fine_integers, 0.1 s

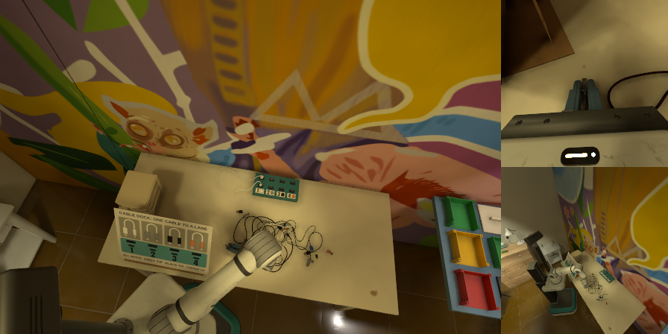R 444 67 755, -15 82 -56, 98 18 0, 10. Base. Camera 173 -166 2194, 41 26 -87, 62 -78 6
44369,6692,75503,-14617,-17414,-7731,974,0,0,0

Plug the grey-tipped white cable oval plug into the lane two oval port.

44535,6580,76972,-14731,-17294,-7916,7,5,0,-2
